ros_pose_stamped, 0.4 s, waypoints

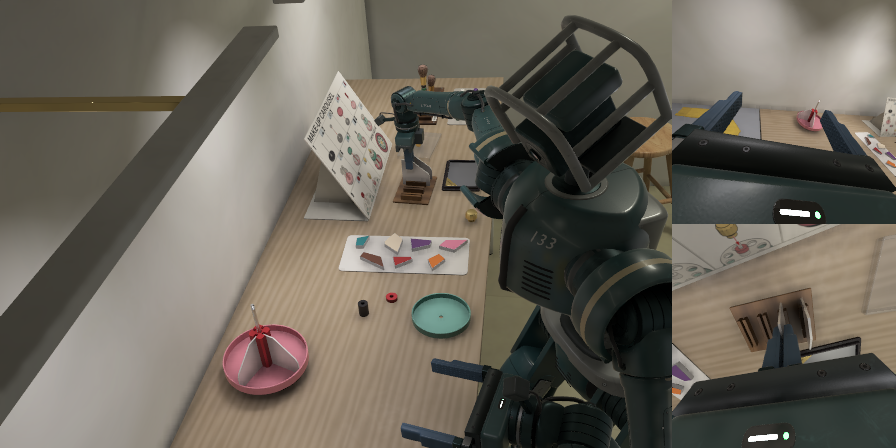R 48 -799 78, -1 0 -100, -54 -84 1, 2. L 410 262 394, 75 -66 -7, -66 -75 0, 110. Base. Camera 619 872 1171, -16 -79 -59, -95 28 -12
right_pose: {position: {x: 0.0480, y: -0.7993, z: 0.0780}, orientation: {x: 0.959, y: -0.284, z: -0.003, w: 0.002}}
right_gripper: {position: 0.0023}
left_pose: {position: {x: 0.4103, y: 0.2621, z: 0.3936}, orientation: {x: 0.683, y: -0.261, z: 0.638, w: 0.242}}
left_gripper: {position: 0.1100}
base: {forward: 0.0000, left: 0.0000, turn_left: 0.000}

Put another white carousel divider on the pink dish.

right_pose: {position: {x: 0.0561, y: -0.7922, z: 0.1300}, orientation: {x: 0.965, y: -0.263, z: -0.002, w: 0.002}}
right_gripper: {position: 0.0000}
